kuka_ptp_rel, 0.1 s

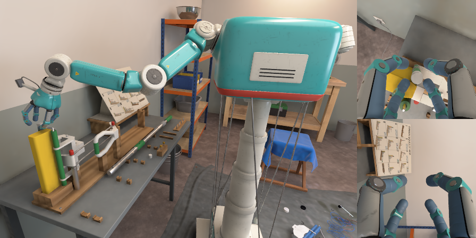R joints 73 34 -93 120 118 21 -3, 308 124 433, 3 100 -2, 71 0 70, 42, tips 0 -28 123, 28 0 123, 0 28 123, -28 0 123. L joints -44 35 106 58 37 -78 124, -325 816 295, -8 47 -88, 58 74 34, 34, tips 0 23 123, 24 0 123, 0 -24 123, -24 0 123. Torso joints 623. Base. Camera -920 295 584, 93 7 -37, 9 -99 4

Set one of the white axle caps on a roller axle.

R: GRIP(42.1)
L: PTP_REL {A1 -0.25, A2 0.91, A3 -0.12, A4 -0.59, A5 -1.01, A6 -1.28, A7 2.55}
L: GRIP(34.0)
